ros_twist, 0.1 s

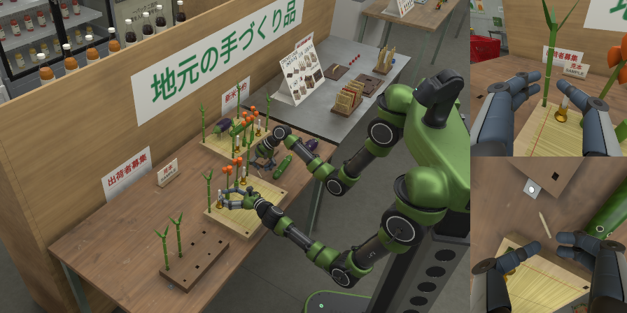R 538 -462 47, 3 2 -100, -97 -24 -4, 21, tips 0 -19 129, 12 18 131, -12 18 131. L 669 -144 152, 99 -11 -6, -11 -99 2, 24, tips 0 21 146, 12 -20 146, -12 -20 147. Base. Camera 466 1050 1372, 10 -76 -64, -99 -16 3

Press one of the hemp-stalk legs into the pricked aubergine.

right_twist: {linear: {x: 0.001, y: -0.005, z: -0.002}, angular: {x: 0.00, y: 0.00, z: 0.00}}
right_gripper: {position: 0.021}
right_thumb: {thumb_x: 0.000, thumb_y: 0.000, thumb_z: 0.000}
right_index: {index_x: 0.000, index_y: 0.000, index_z: 0.000}
right_middle: {middle_x: 0.000, middle_y: 0.000, middle_z: 0.000}
left_twist: {linear: {x: 0.000, y: 0.000, z: 0.000}, angular: {x: 0.00, y: 0.00, z: 0.00}}
left_gripper: {position: 0.025}
left_thumb: {thumb_x: 0.000, thumb_y: 0.000, thumb_z: 0.000}
left_index: {index_x: 0.000, index_y: 0.000, index_z: 0.000}
left_middle: {middle_x: 0.000, middle_y: 0.000, middle_z: 0.000}
cmd_vel: {linear: {x: 0.000, y: 0.000}, angular: {z: 0.00}}
